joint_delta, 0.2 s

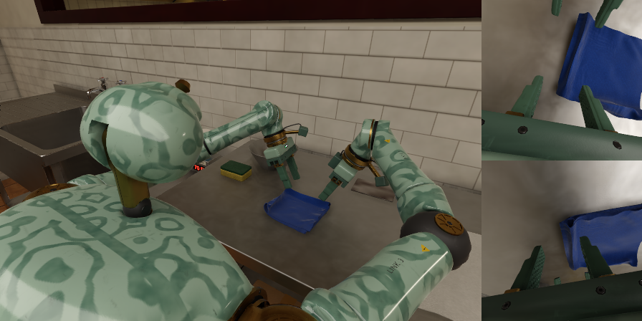R joints 108 27 -76 64 -108 107 -85, 653 -120 946, -1 43 -90, -100 -1 1, 50. L joints 101 6 -58 56 122 -113 -3, 652 -10 947, 0 -44 -90, -100 -3 1, 52. Torso joints 176. Camera -32 -298 1384, 73 51 -45, 57 -82 -1

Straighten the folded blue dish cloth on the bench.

R523537497523508528484500 L538505467527525486639500
